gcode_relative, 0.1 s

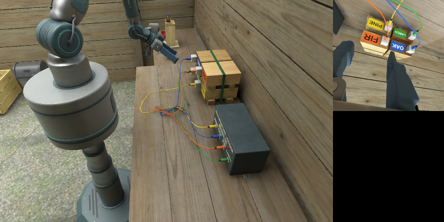R 543 194 278, 78 -8 -62, 12 99 3, 77. Camera 191 -873 810, 20 74 -65, 95 -30 -4

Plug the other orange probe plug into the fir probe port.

G91 G1 X-7.4 Y0.8 Z6.7 A-0.8 B0.3 C0.1 S90.0
